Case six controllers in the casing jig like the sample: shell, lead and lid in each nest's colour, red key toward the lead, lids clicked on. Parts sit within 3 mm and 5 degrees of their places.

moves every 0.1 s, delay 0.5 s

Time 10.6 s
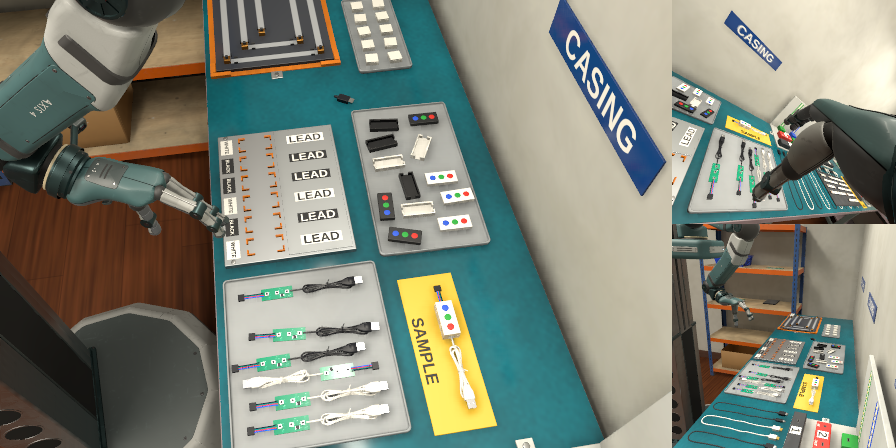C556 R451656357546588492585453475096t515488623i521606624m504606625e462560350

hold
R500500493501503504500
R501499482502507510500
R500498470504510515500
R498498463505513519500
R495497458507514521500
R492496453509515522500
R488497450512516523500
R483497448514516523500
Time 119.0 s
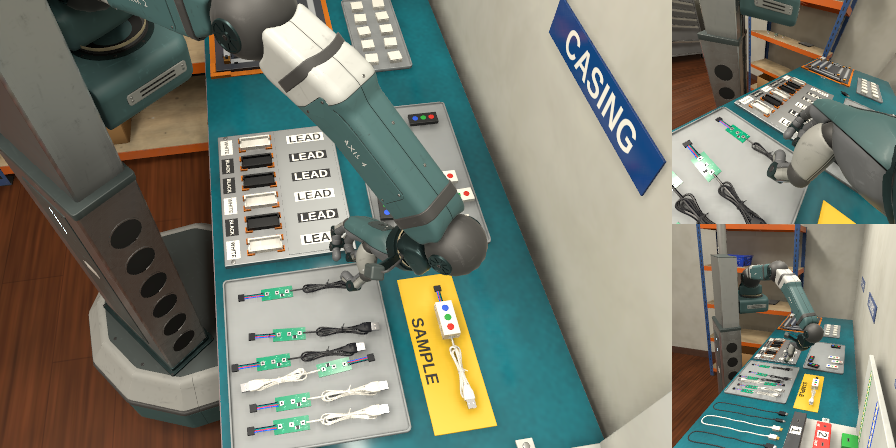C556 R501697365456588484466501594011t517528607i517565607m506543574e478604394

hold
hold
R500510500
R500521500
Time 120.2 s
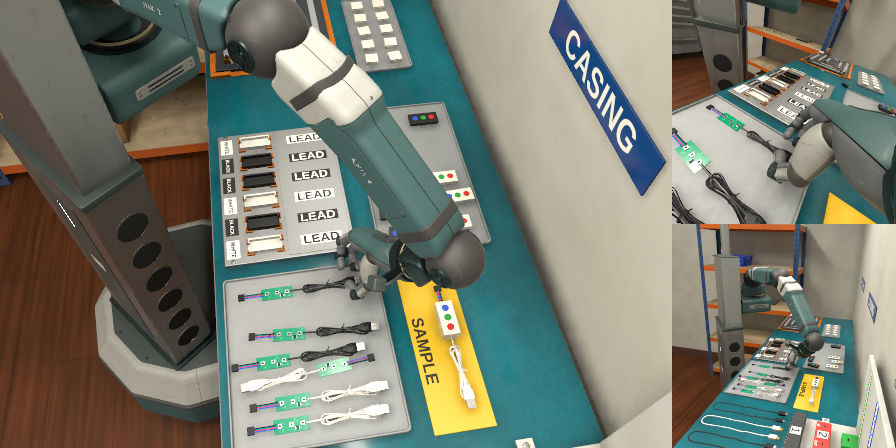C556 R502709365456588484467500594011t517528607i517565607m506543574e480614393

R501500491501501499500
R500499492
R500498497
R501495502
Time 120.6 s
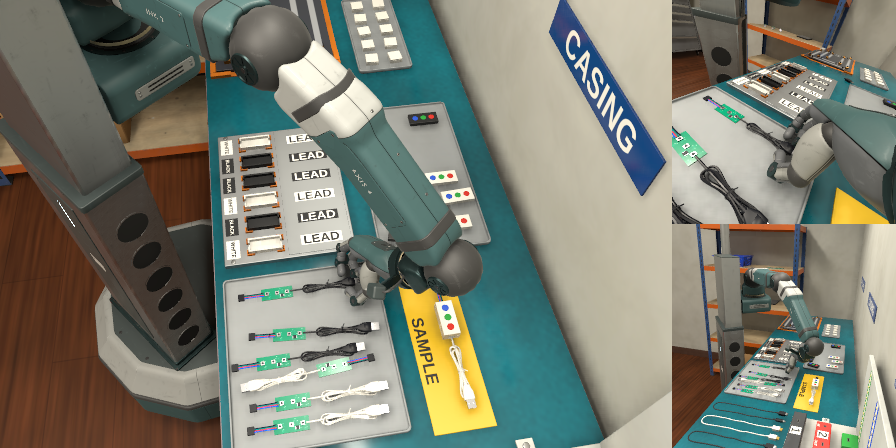C556 R502711365456588484467500594011t517528607i517565607m506543574e480617393

R501490503
R500487501500500500500
R500487500
R500488500
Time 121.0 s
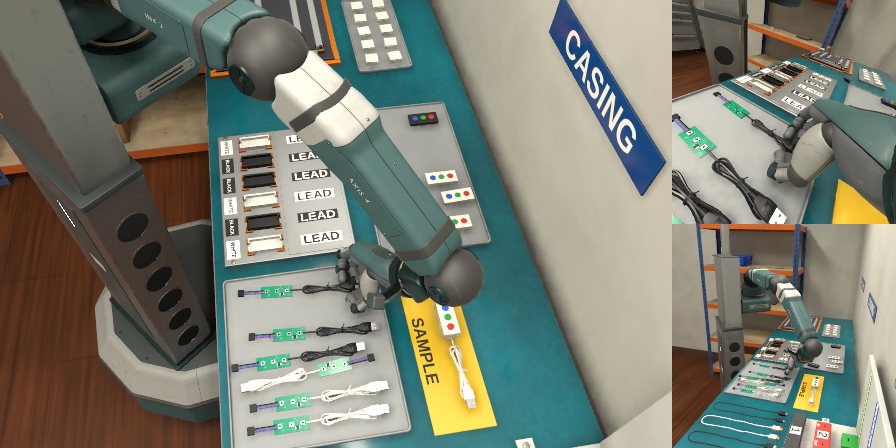C556 R502711361456589485468500595011t517528607i517565607m506543574e479619392

hold
hold
R499500500
hold
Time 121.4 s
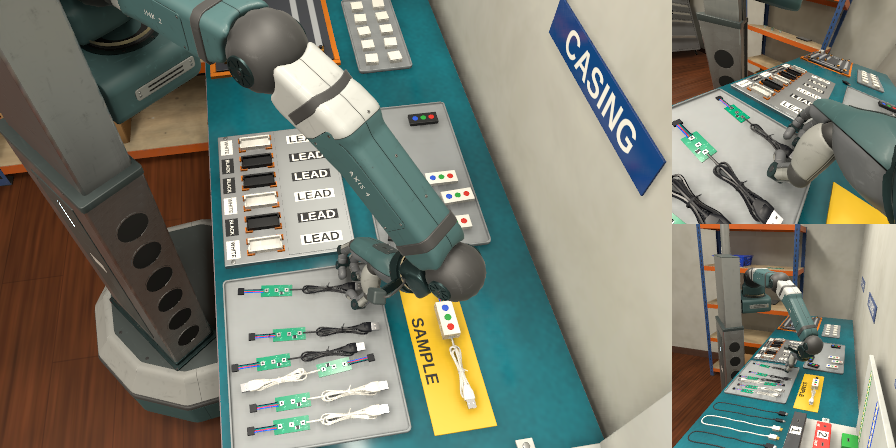C556 R502707362457589485468500595011t517528607i517565607m506543574e479614392

hold
hold
hold
R499509502
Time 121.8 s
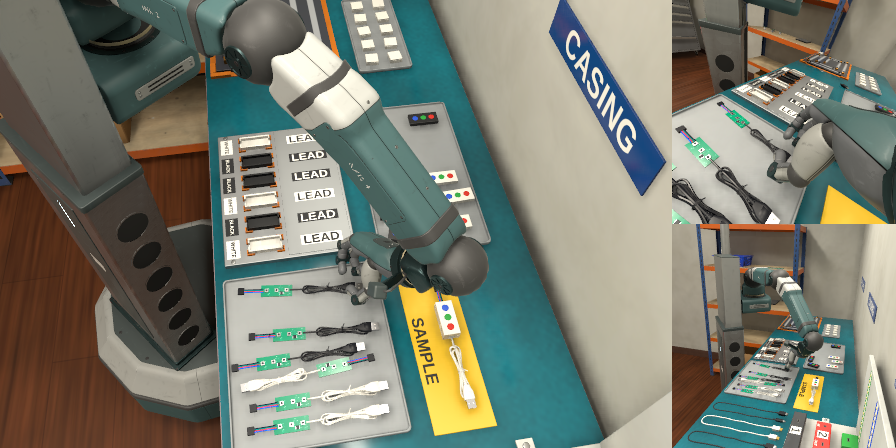C556 R502704362456589485468500595011t517528607i517565607m506543574e479613392

R499518503
R499519502
R500513500
R500508500
R500505500
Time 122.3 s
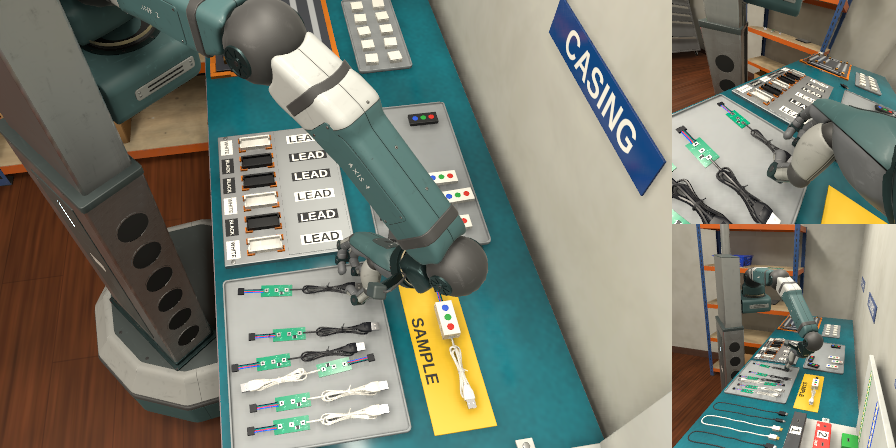C556 R502704362456589485468500595011t517528607i517565607m506543574e479613392

hold
hold
hold
Rt500505500i501496500
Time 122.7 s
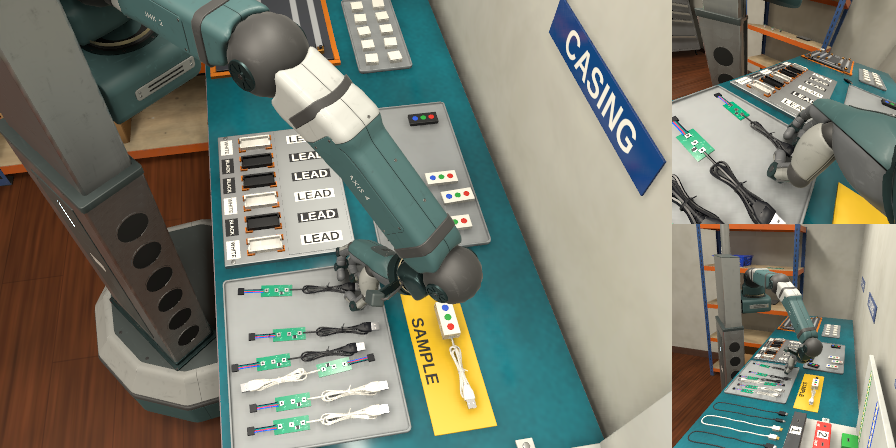C556 R502711363456589485468500595011t517528607i517565607m506543574e479619392

hold
Ri501495500
Ri499500500
hold
Rt499502500
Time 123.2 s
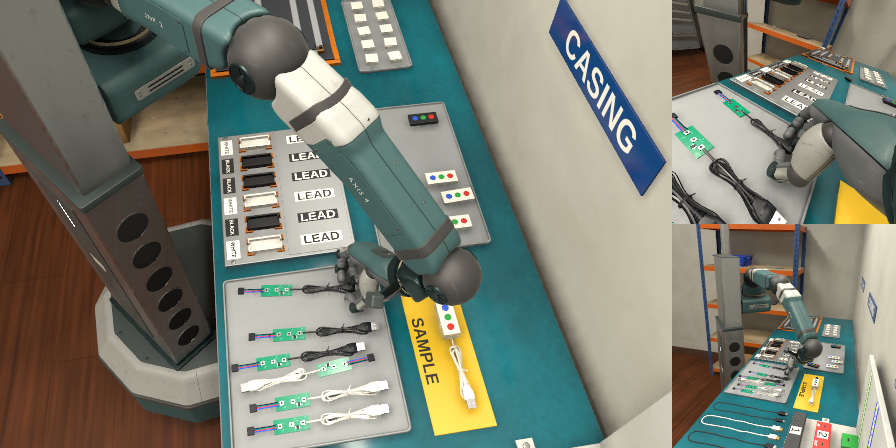C556 R502712363457589485467500595010t518529606i518565607m506543574e479619392

Rt499500499i500497499
Rt500504498i501493498m500500498
Rt500508496i502489496m500500497
Rt501509496m500500497
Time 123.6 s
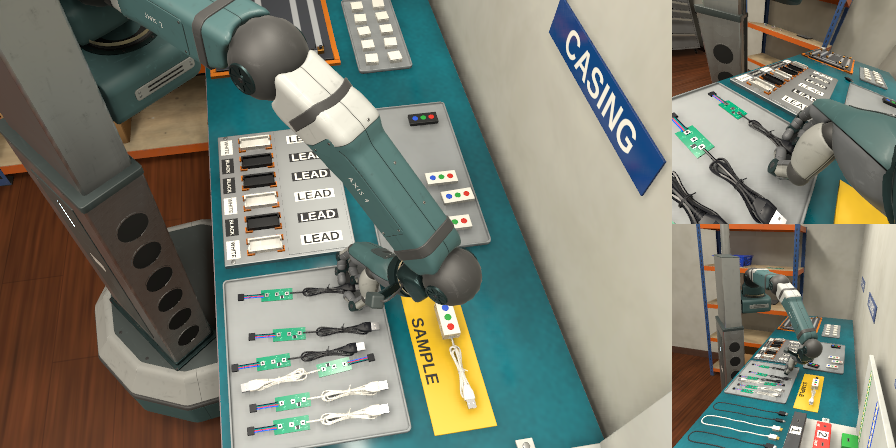C556 R502712363457589485468500595005t518532606i518562607m506543574e479619392

Rt501510495i502490495m500500497
Rm500500497
Rt500510495m500500497
Rm500500497
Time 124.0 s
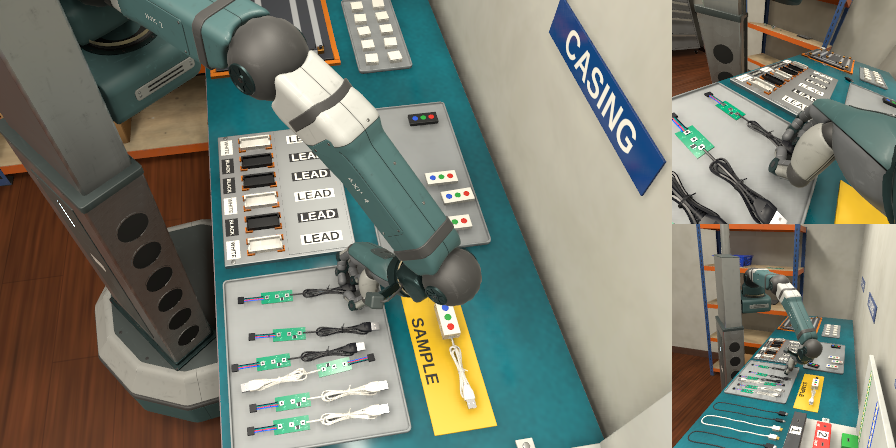C556 R502712363457589485467500595004t518533606i518560607m506543571e479619392

R500500501
R500498501m500500497
R500496500t500508496i501491496m500500497
R500493500t500505498i501494498
R500490500t500503498i501495498m500501498
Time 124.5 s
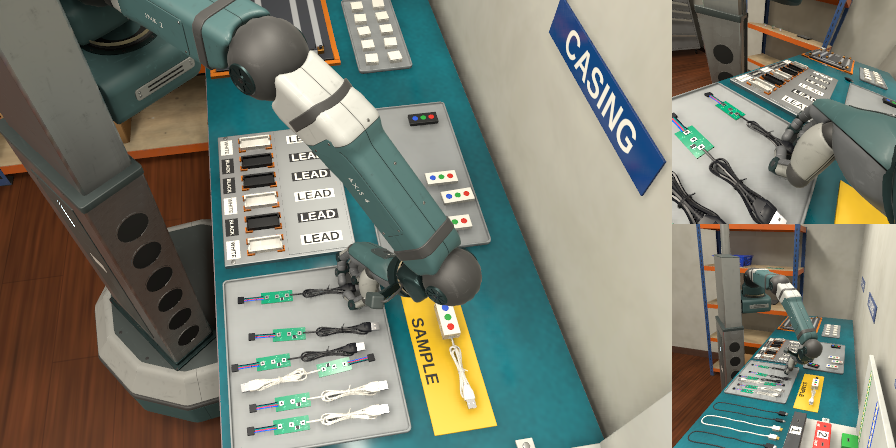C556 R502712363456589485467500595003t519533606i518560607m507543568e479619392

R500487500i501496498
R500487501
R500492501t499502499m500501501
Ri500497498m500500502
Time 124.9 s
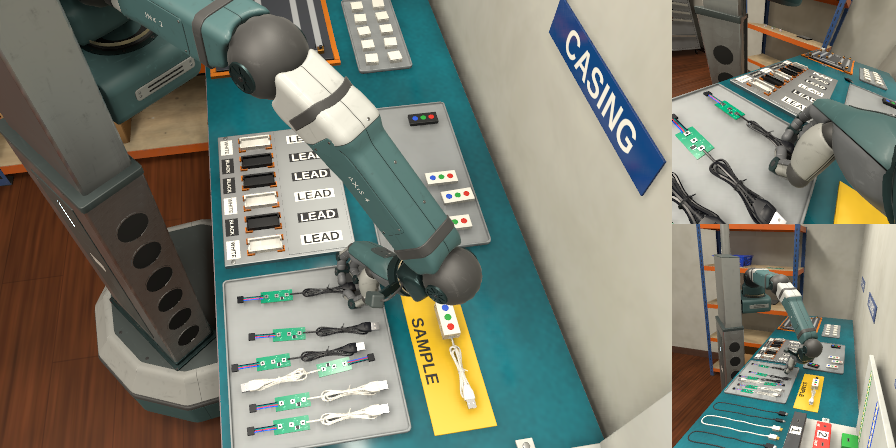C556 R502711363456589485468500595003t518533606i518560608m507543564e479617392

hold
Rt499501499m500499502
hold
R500500500
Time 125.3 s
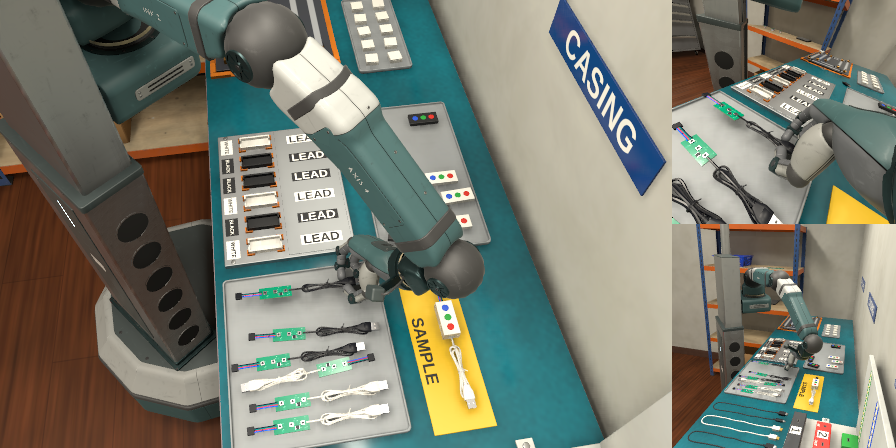C556 R502706363457589485467500595004t519533606i518560608m507544563e479613392

R498498499
R492490494500503500500
R483482487500505500500
R471479479500508499500
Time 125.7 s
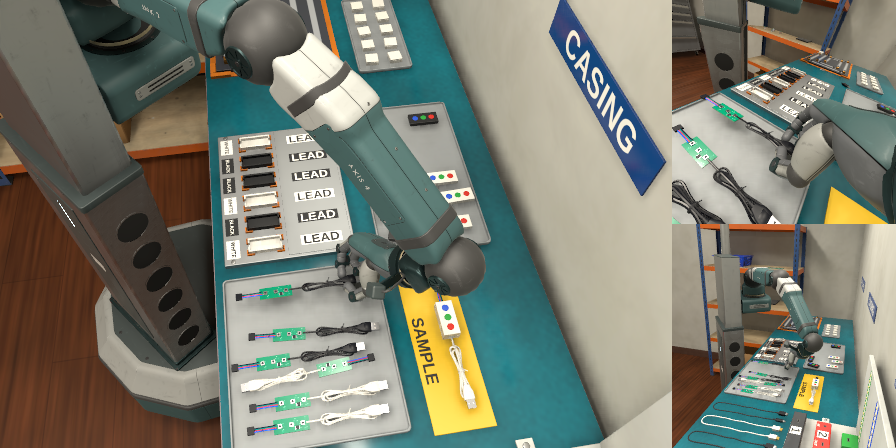C556 R502706363456589485467500595004t518533606i518560608m507544565e479613392

R461481472500510499500
R456488469501511499500
R458496470501510499500t500501500
R466500476501508499500t500502499i501496497
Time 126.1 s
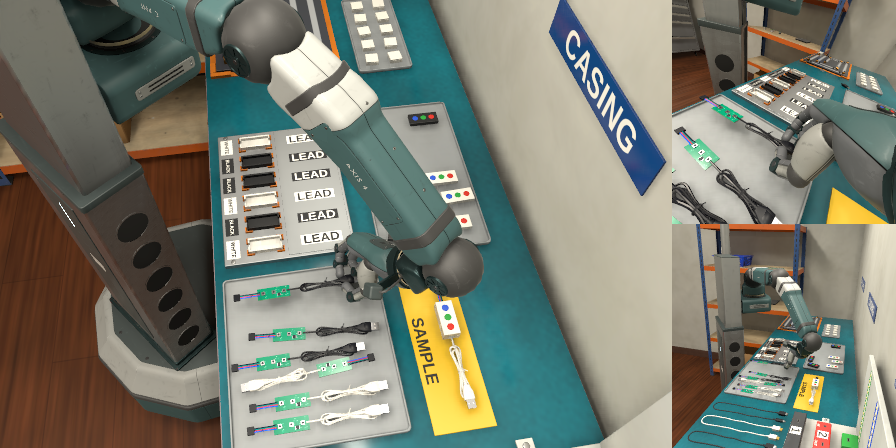C556 R500703361456589486470500595004t518533606i518560608m507544566e477609390

R476500484501506499500t500503499i501495497m500501499
R488500492500503500500t500502499i501496498
hold
Rt500503499
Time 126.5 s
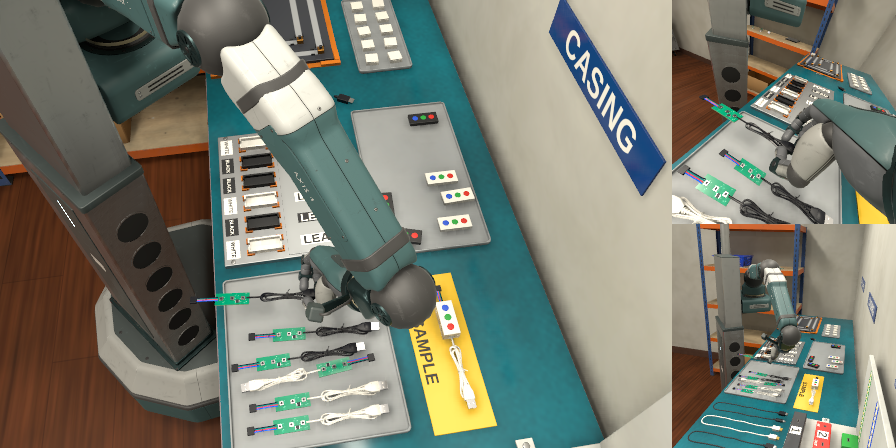C556 R482697349456590494485500599004t518533606i518560608m507544566e465602381

Rm500500499
hold
hold
hold
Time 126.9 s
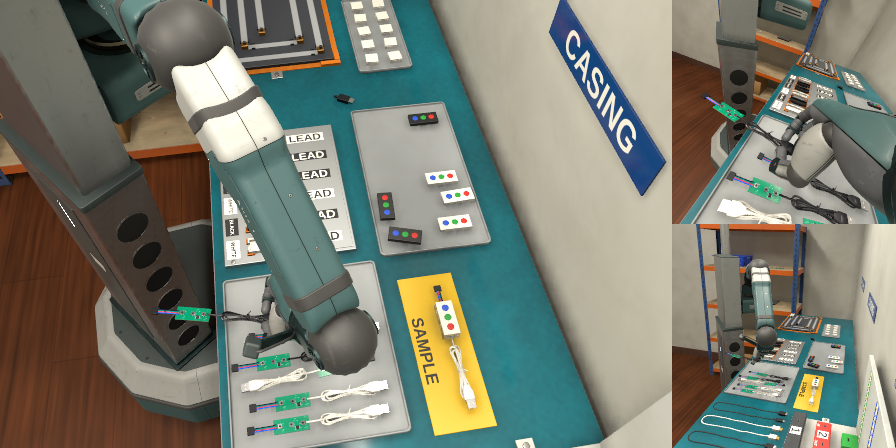C556 R473697342457590498492499600004t518533606i518559608m506545565e460602377

R501499501
hold
R500500500
hold
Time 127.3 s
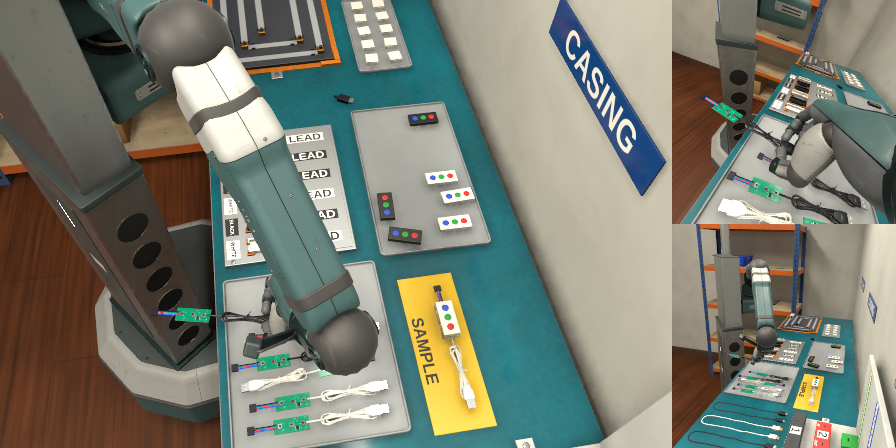C556 R474697343457590498492499600004t518533607i518559608m507545564e460602377

R500500500
B499500503
B496500510
B493500521
R500500500 B489500531
B486499540
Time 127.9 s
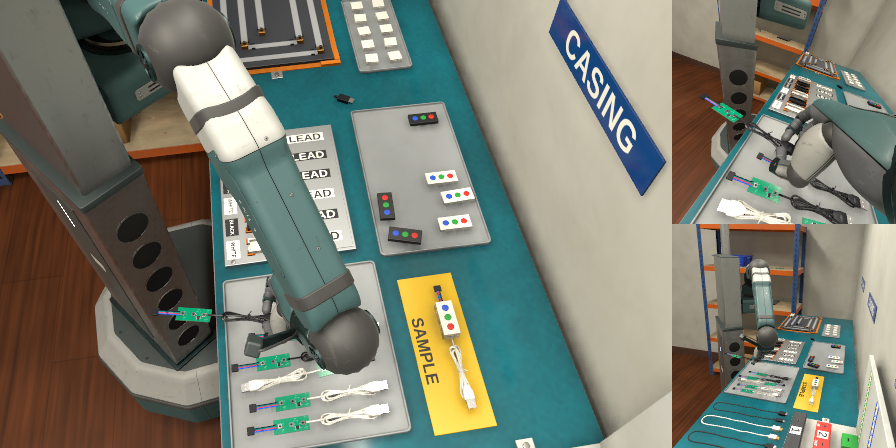C556 R474697343457590498492499600004t518533607i518559608m507545564e460602378

B483499549
B480499557
B478499563
R500500500 B476498569
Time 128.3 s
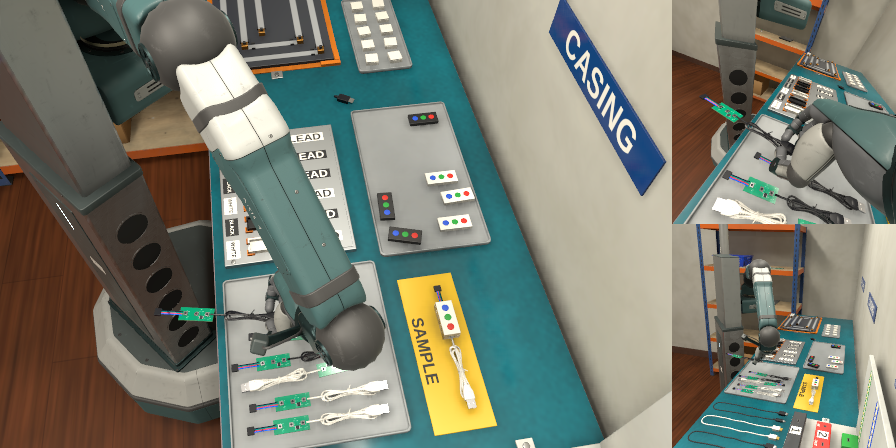C556 R476697344457590496488499599004t518533607i518559608m507545564e461602379

R501500501 B474498574
B472498577
B472498578
B472498581
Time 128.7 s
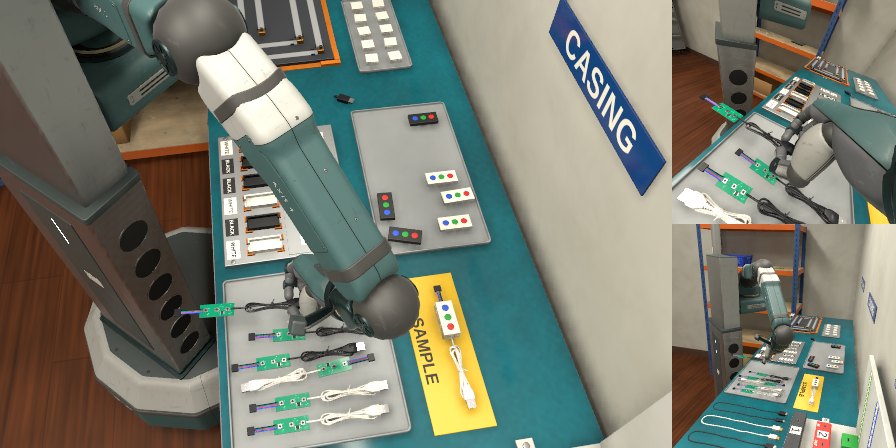C556 R484697350458590489473499596004t518533607i518559608m507545564e465602382

B472498581
B472498579
B473498575
B474498572
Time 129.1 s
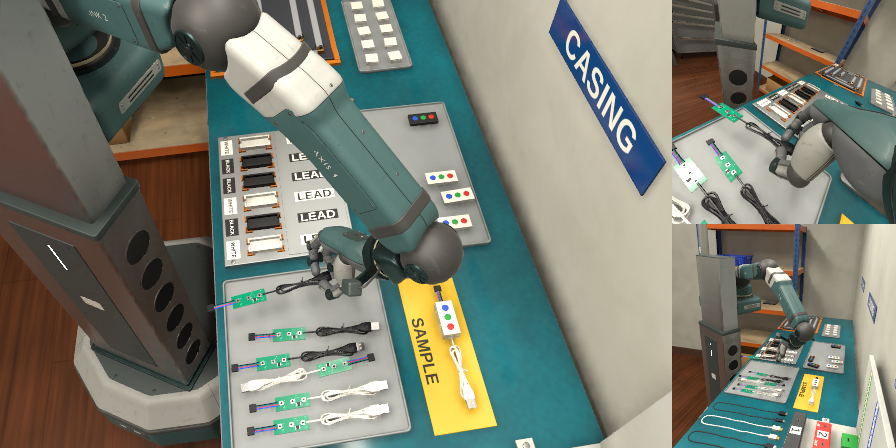C556 R495697362462590480452499588004t518533607i518559608m507545564e469602389

B476498567
B478498560
B481499552
R500500499 B484499544
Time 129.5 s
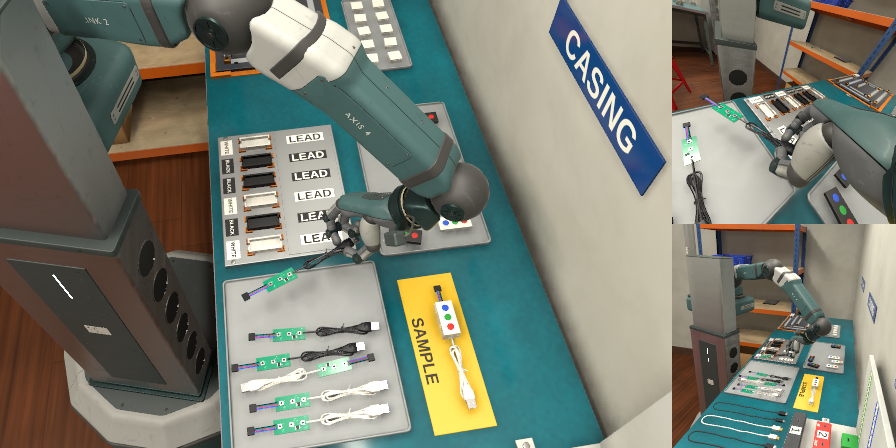C556 R503697376468590471432499574004t518533607i518559608m507545564e471602396

B487499536
B491499527
B494499517
R500499499
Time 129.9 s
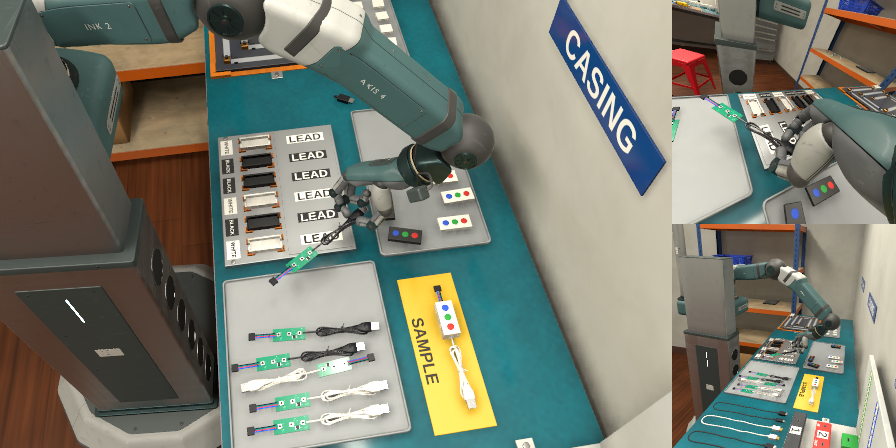C556 R506697389474590465419499559004t518533607i518559608m507545564e471602401

B504499496
B514499484
R499500501t501503498i500497498m500500501 B524499473
B534498463
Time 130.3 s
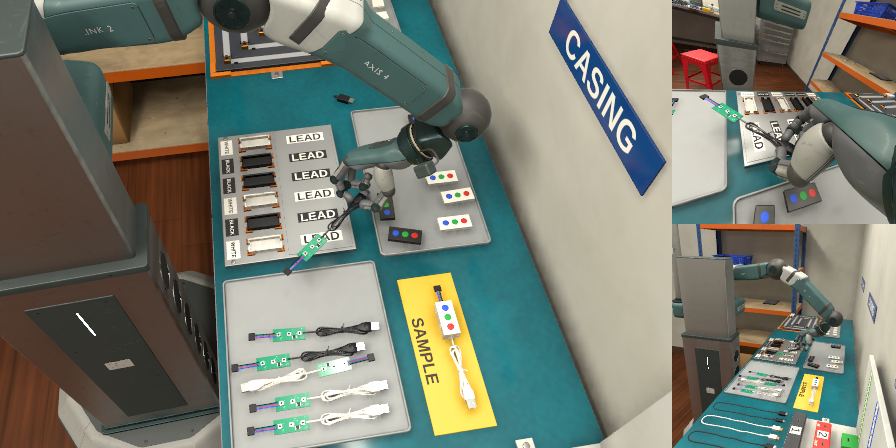C556 R507697395477590463414499550004t518533607i518559608m507545564e471602404

B542498453
R500500500 B549497445
Ri501496498m500500499 B555497437
B561496430
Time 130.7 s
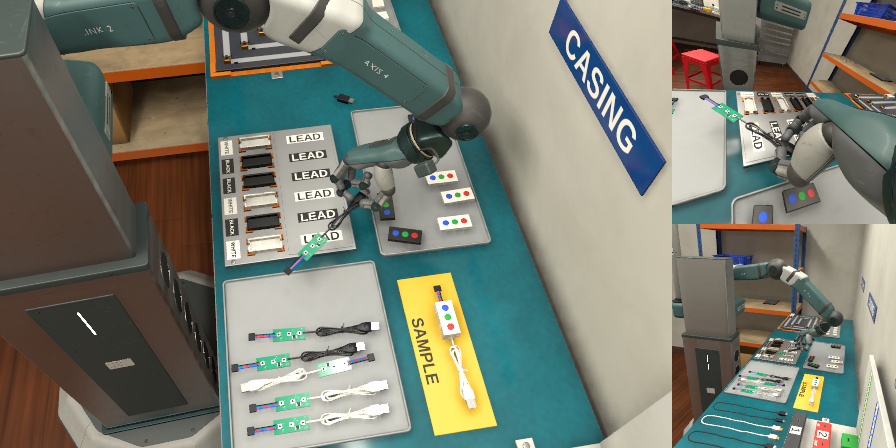C556 R507697394476590464415499553004t518533607i518559608m507545564e470602405

B563495426
R500500500m500500499 B565495423
R500500499500500500500 B564495426
B562495428
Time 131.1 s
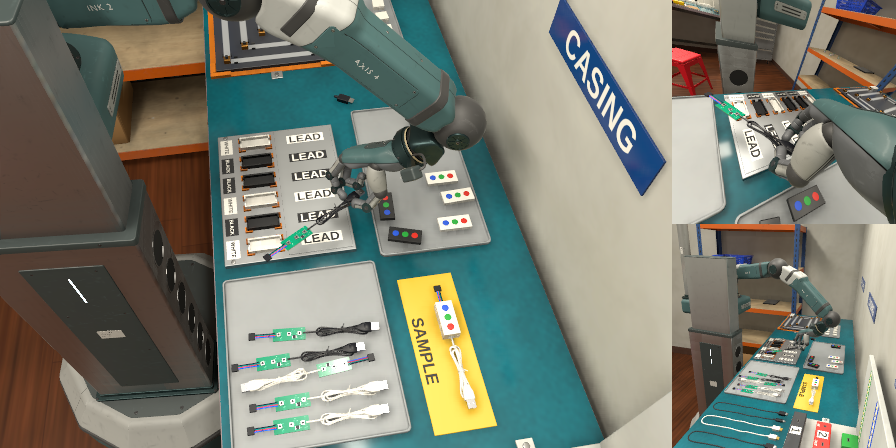C556 R503697395471590468425499566004t519533606i518560608m506545565e469602412

B558496432
R500500500 B553496439
B546497447
B538498457
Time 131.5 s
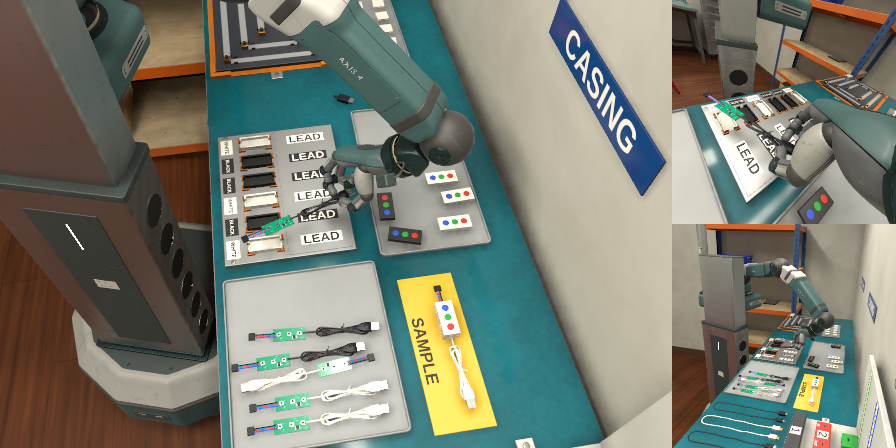C556 R498697397464590477444499583004t519533606i518560608m507545563e469602421

B529498469
R501500500 B519499479
B509499492
hold
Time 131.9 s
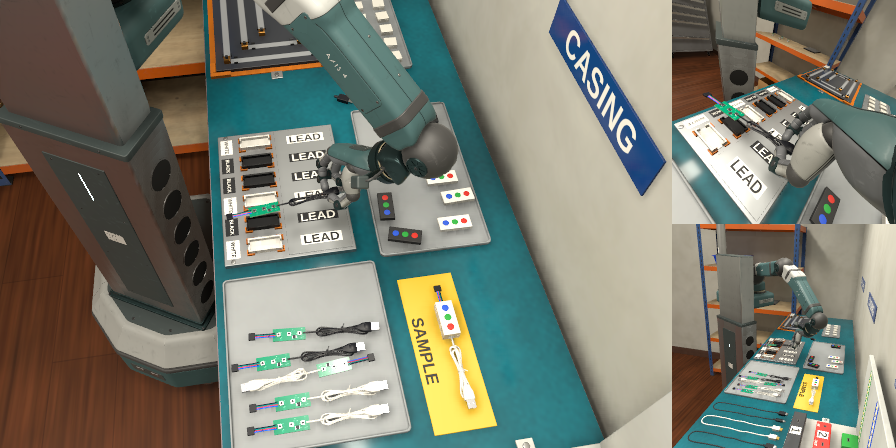C556 R495697400460590484460499592004t519533606i518560608m507545563e471602428

hold
hold
R500500501
hold
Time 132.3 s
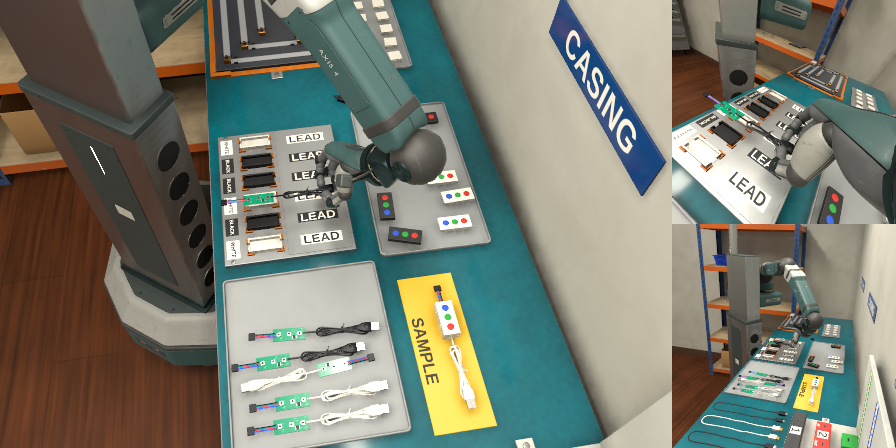C556 R494697402459590487468499595004t519533606i518560608m507545563e472602432

hold
hold
hold
R500509497501500499500 B500500500
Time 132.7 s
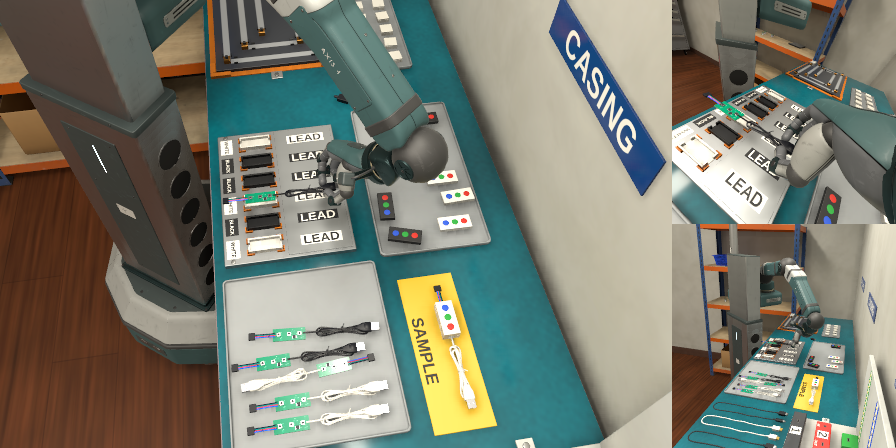C556 R494697402459590487468499595004t519533606i518560608m507545563e472602432

R499517494502499499500
R499520494502499499500
R500518496502499499500
R500511498
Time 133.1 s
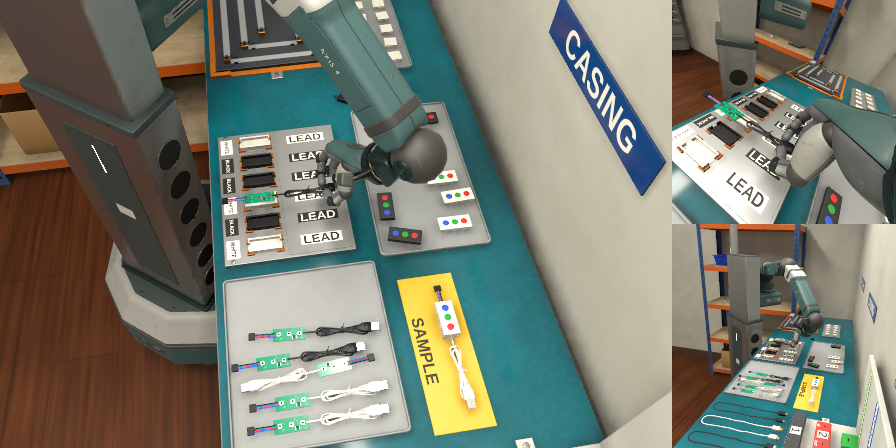C556 R494697402459590487468499595004t519533606i518560608m507545563e472602432

hold
R500500500
hold
hold
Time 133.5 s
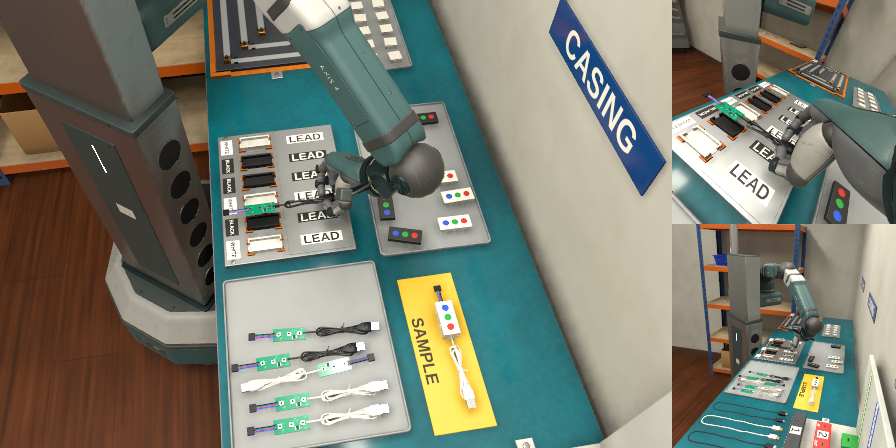C556 R494704399460591489467497594004t519533606i518560608m507545563e472611430

hold
hold
R501503501
R501507501
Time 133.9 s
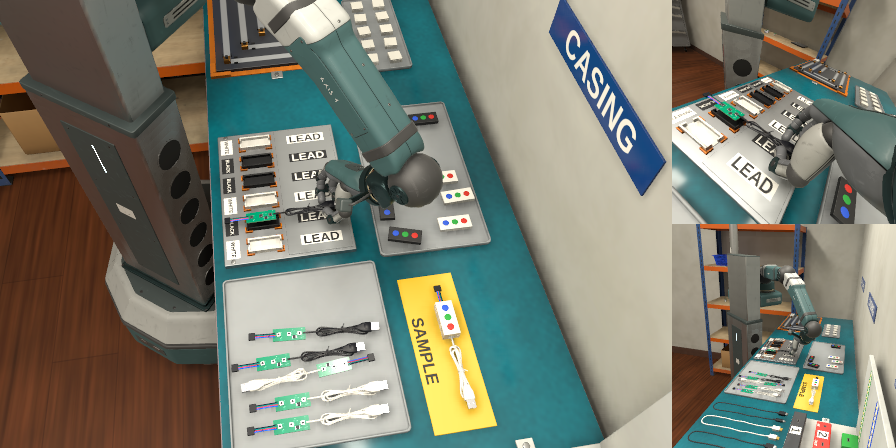C556 R494705399460591489466496594004t519533606i518560608m507545563e472612430

R501506500
R500504500
R500504501
R500504501
R500503500
R500503500
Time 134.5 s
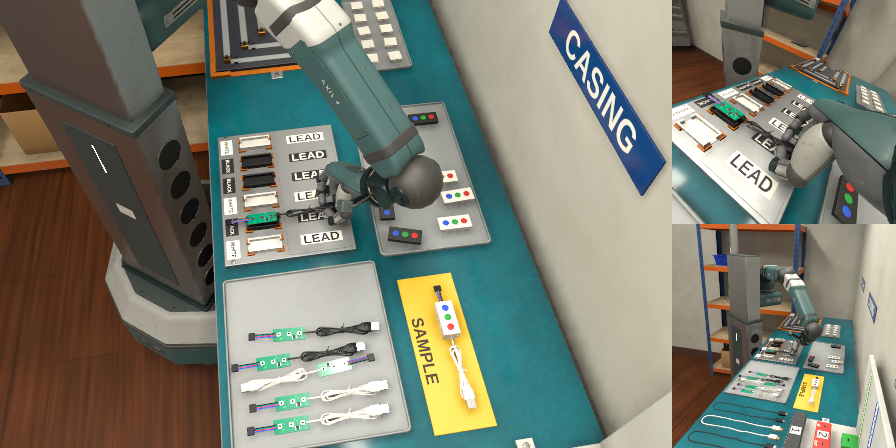C556 R494707399460591489466496594004t519533606i518560608m507545563e473614430

hold
hold
hold
hold
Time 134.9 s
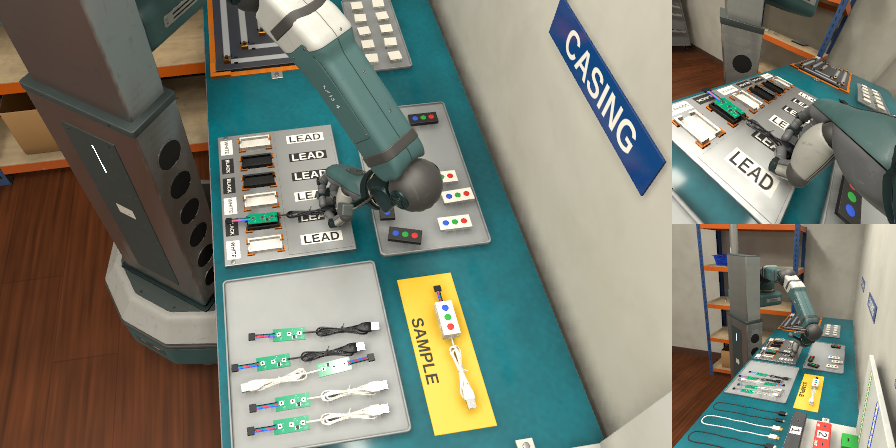C556 R494709399460591489466497594004t519533606i518560608m507545563e473615430

hold
R500497500
R500494500
R499495499
R499498498
R500500498
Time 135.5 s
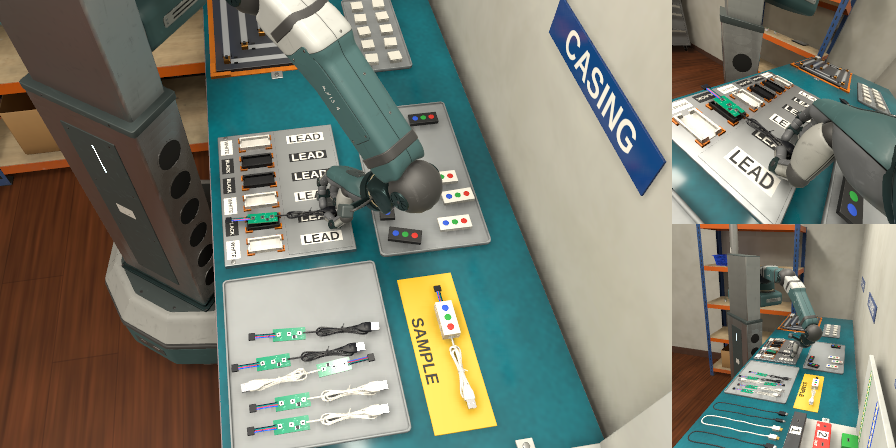C556 R494710399460591489466497594004t519533606i518559608m507545563e473615430

hold
R500502500
R500503500
R500503500
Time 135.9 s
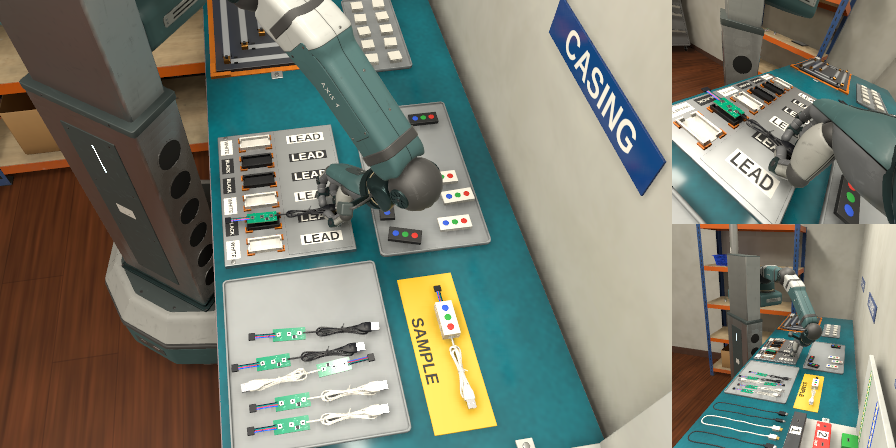C556 R494708399460591489466496594004t519533606i518559608m507545563e472614429

R500503500
hold
hold
hold
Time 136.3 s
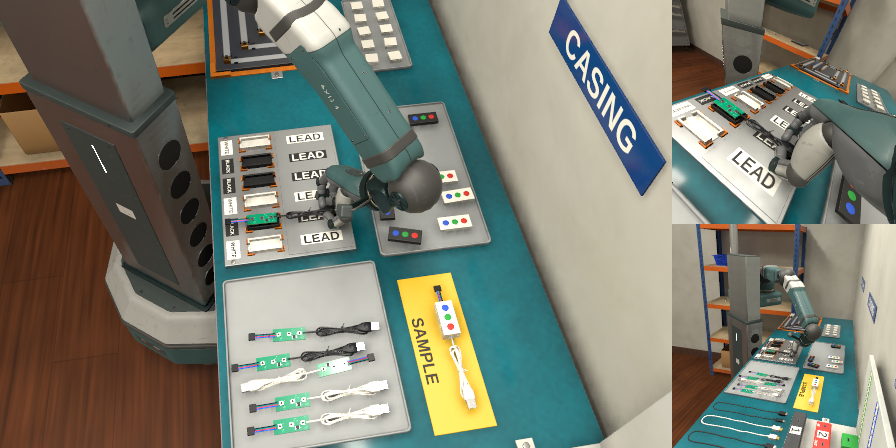C556 R494709399460591489466496594004t519533606i518559608m507545563e472615429

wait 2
R500498500
R500496500
R500493500
R500493500
R500495500
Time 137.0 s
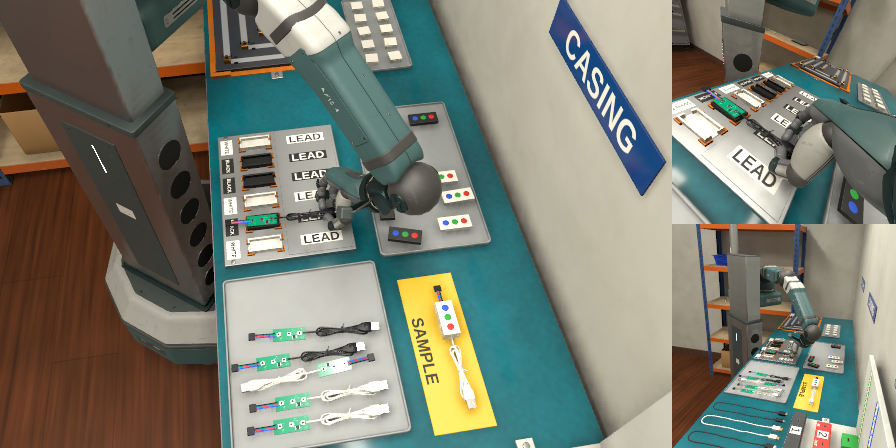C556 R494709399461591489466496594004t519533606i518559608m507545563e472616429

hold
hold
Rt500502499i501495497
hold
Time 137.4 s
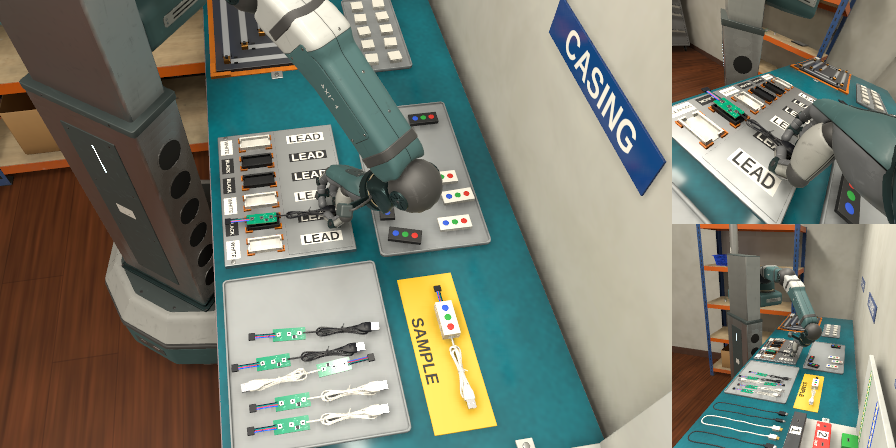C556 R494707398461591489466496594004t519533606i518559608m507545563e472614429

hold
hold
R500499502497499497500
R499498504495499494500
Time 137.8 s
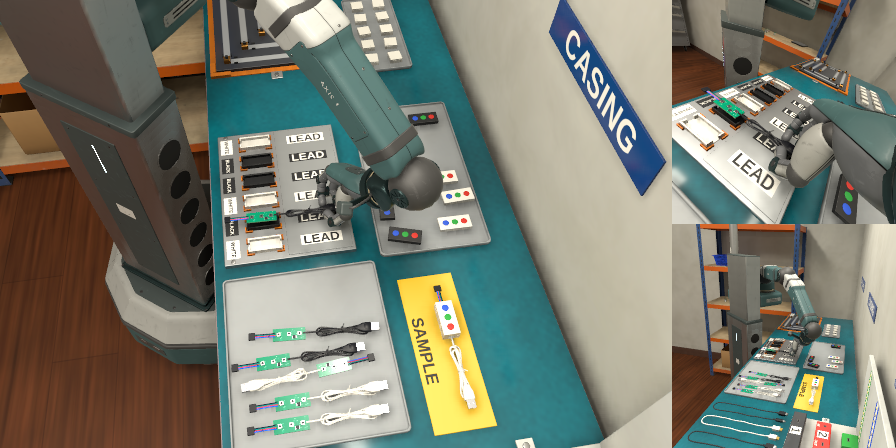C556 R494707398461591489466496594004t519533606i519559608m507545563e472613429

R499497504496500496500t500503499
hold
hold
hold
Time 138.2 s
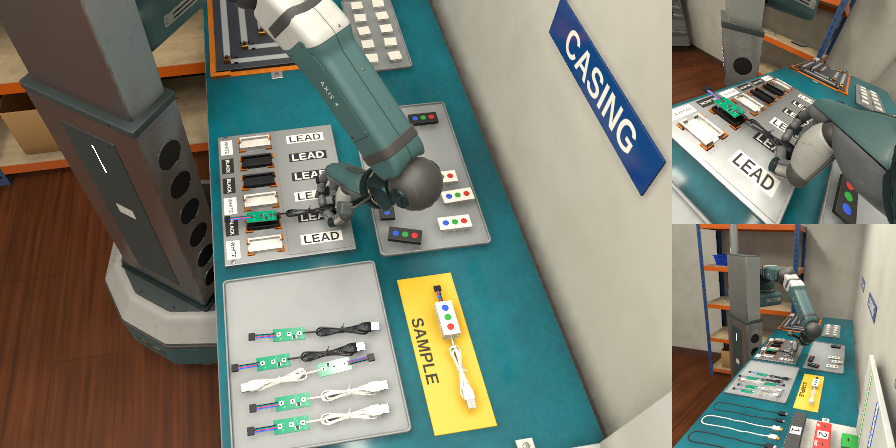C556 R494707399462592488466498594004t519533606i519559607m507545563e472611430

hold
hold
hold
R500502500500499498500
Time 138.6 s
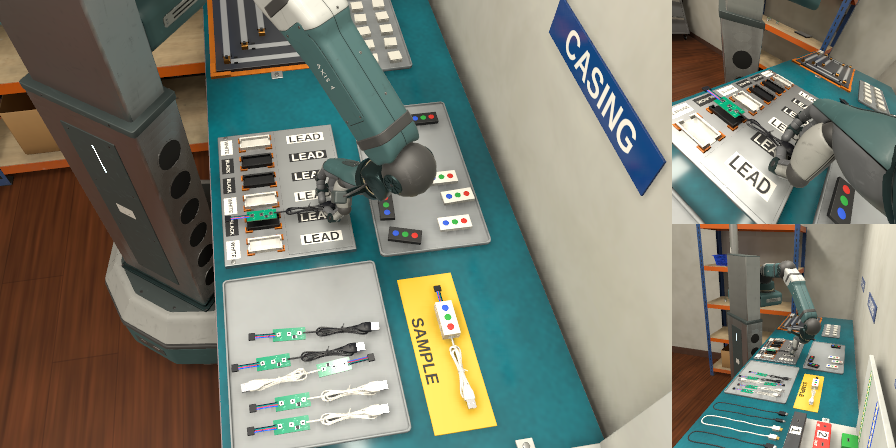C556 R494706400465593485466503594004t519533607i519559607m507545563e472606431

R500504500
R500504500500499499500
R500504500
R500504500
R500503500
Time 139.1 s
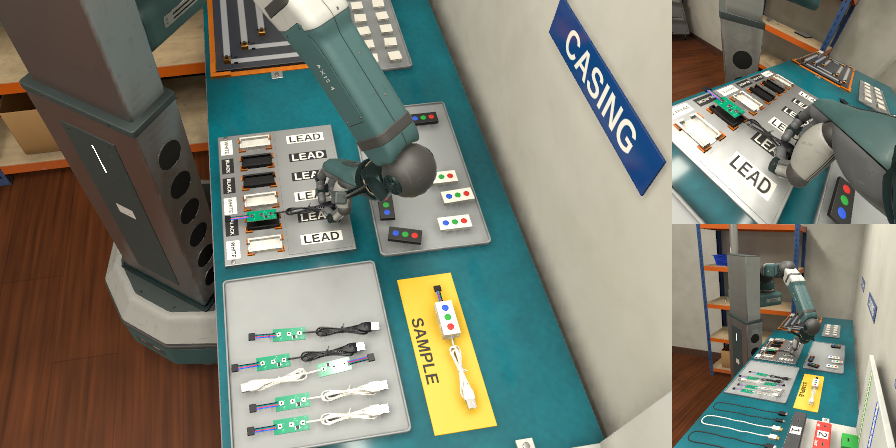C556 R494707399466593484465503594004t519533607i519559607m507545563e472605431

R500503500
R500503500
hold
hold
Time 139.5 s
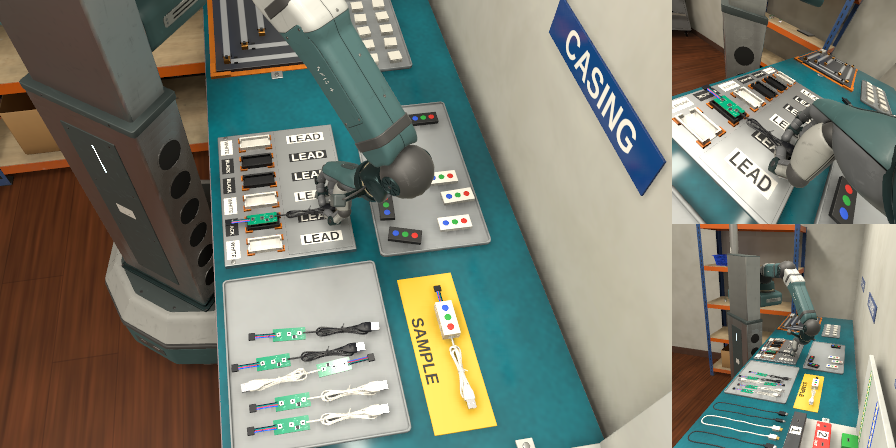C556 R494708399467593484465504593004t519533607i519559607m507545563e472606430

hold
hold
hold
R500497500
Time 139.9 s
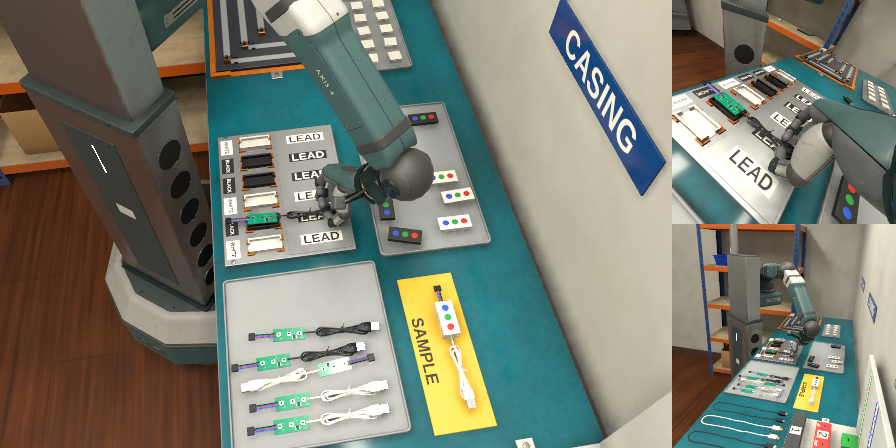C556 R494710399467593484465504593004t519533607i519559607m507545563e472607430

R500495500
R500496499
R500498498500500499500i500496498
hold
R499500500
R500502501
R500503500
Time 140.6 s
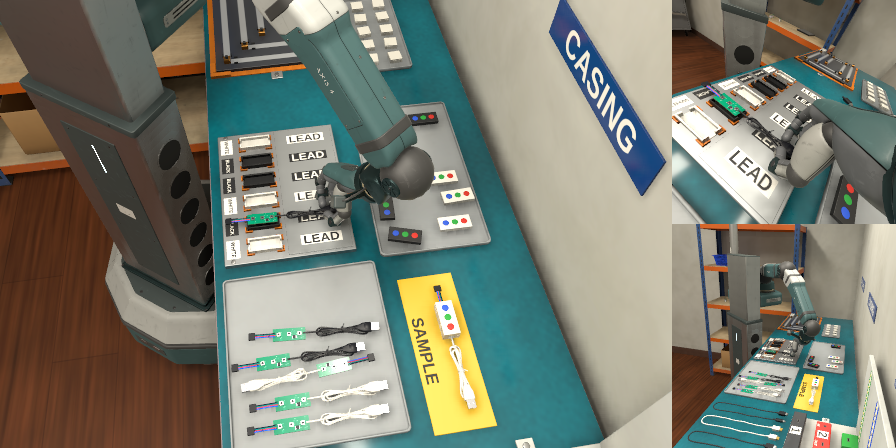C556 R494708399467593484465504593004t519533607i519559607m507545563e472606430

R500503500
R500502500
hold
hold
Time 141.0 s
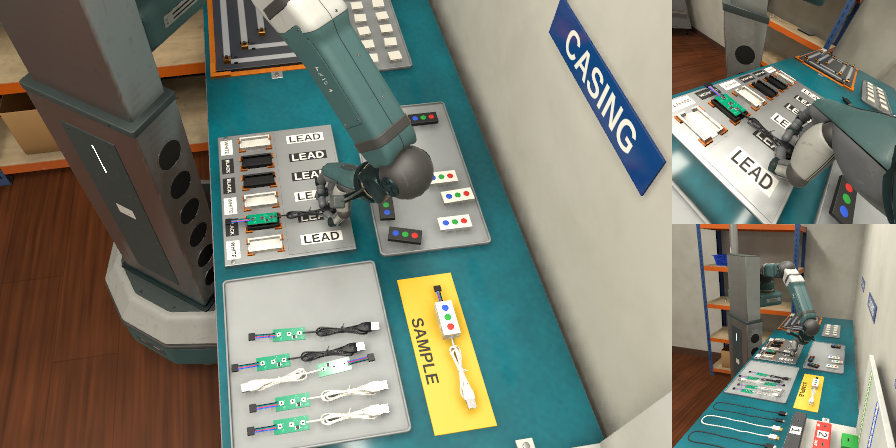C556 R494708399468593484465504593004t519533607i518559607m507545563e472606430

hold
hold
hold
R500499500
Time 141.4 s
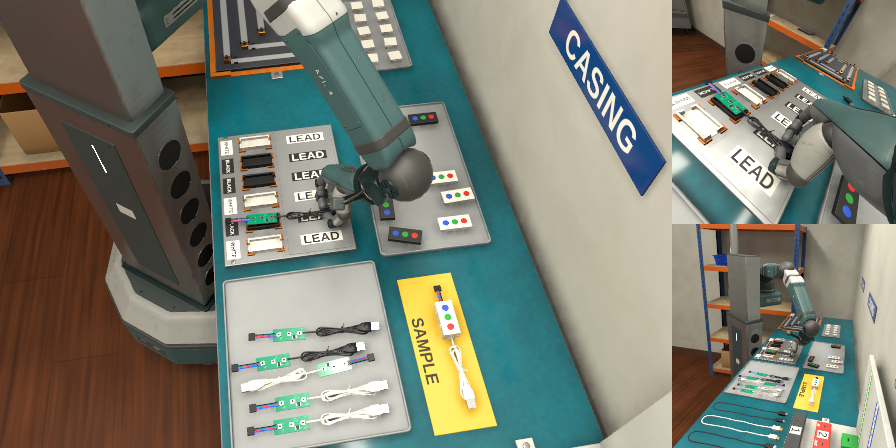C556 R494709399468593484465504593004t519533607i518559607m507545563e472607430

R500497500
R500494500
R500493500
R500495501
Rt499504498i500497499
R500500500
hold
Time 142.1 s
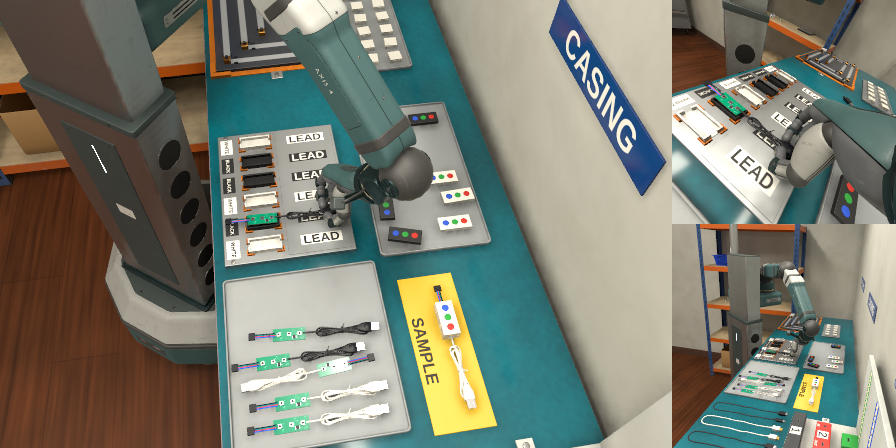C556 R494708399468593484465504593004t519533607i518559607m507545563e472606430

Rt500503498
hold
Rm500500501
hold
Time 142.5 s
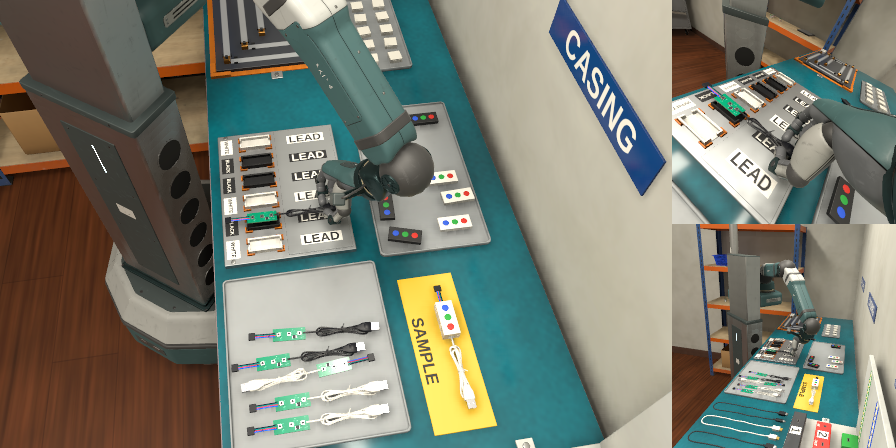C556 R494707399468593484465504593004t518533607i518559608m507545563e472605430

hold
R499502502497502499500m500500501
R499505503494504499500
R499504502
